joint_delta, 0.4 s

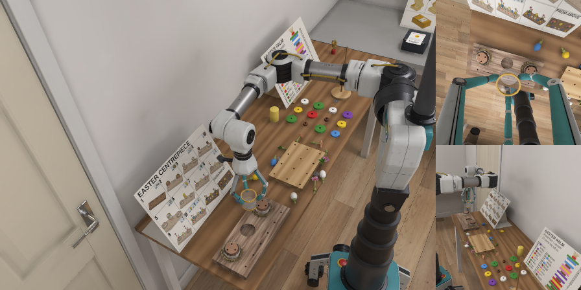R joints 89 16 -92 89 -88 86 17, 466 82 219, -5 4 -100, -57 -82 -1, 51, tips 0 -31 199, 28 16 200, -27 16 199. Torso joints 403. Base. Camera 242 959 1388, 24 -67 -70, -97 -24 -10

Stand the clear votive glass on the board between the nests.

R413468452429430422392485t500509498i488493497m512493497 B500500500
